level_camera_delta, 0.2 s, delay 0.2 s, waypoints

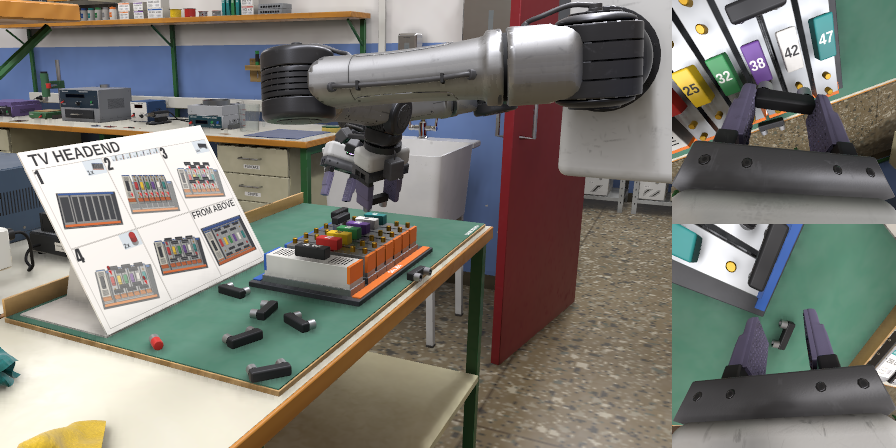R -1 297 1419, -27 92 -28, -93 -32 -17, 39. L 79 271 1260, -6 96 28, 83 -11 55, 54. Base. Camera 417, 0 25 97, 100 1 0

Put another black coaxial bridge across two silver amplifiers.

R493513514505517491500 L506505500493488497490 B500500500
